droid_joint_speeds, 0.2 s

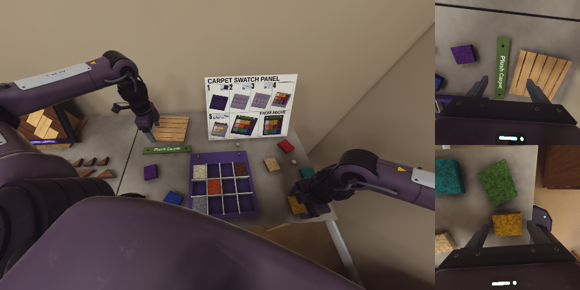R joints 99 52 -122 122 -65 -9 38, 366 -209 852, 0 0 -100, -88 -48 0, 85. L joints 117 81 -122 102 -84 3 46, 411 444 941, 0 0 -100, 90 44 0, 85. Torso joints 735. Base. Head 22 55. Camera 123 28 1435, 54 21 -82, 37 -93 0

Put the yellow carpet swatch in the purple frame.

[-0.05, -0.03, -0.01, -0.04, 0.04, -0.04, -0.01, 0.23, 0.00, 0.00, 0.00, 0.00, 0.00, 0.00, 0.00, 0.23, 0.000, 0.000, 0.000, 0.00, 0.00, 0.00]
